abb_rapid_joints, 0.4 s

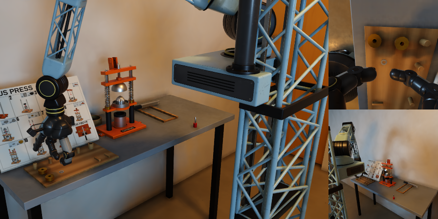R joints -53 59 -5 103 12 18 39, 476 480 57, 0 0 -100, 100 0 0, 24, tips 0 -24 158, 30 125 157, 0 22 160, -30 125 157. Torso joints 617. Base. Camera -520 963 629, 66 -67 -34, -71 -71 1
MoveAbsJ [-52.8,58.9,-4.5,103.2,12.0,18.1,39.2], vmax, fine, tool0;
g_MoveTo 23.6;
Set_thumb [0.0,-24.4,157.7];
Set_index [30.3,124.7,156.9];
Set_middle [0.0,22.5,160.5];
Set_ring [-30.3,124.8,156.9];
Set_torso [617.0];
Set_base [0.0,0.0,0.0];

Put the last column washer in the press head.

MoveAbsJ [-52.3,60.2,-4.2,102.6,12.1,17.1,38.9], vmax, fine, tool0;
g_MoveTo 23.8;
Set_thumb [0.0,-24.5,157.6];
Set_index [30.3,125.4,156.9];
Set_middle [0.0,22.0,160.3];
Set_ring [-30.3,125.2,157.0];
Set_base [0.1,0.0,0.0];
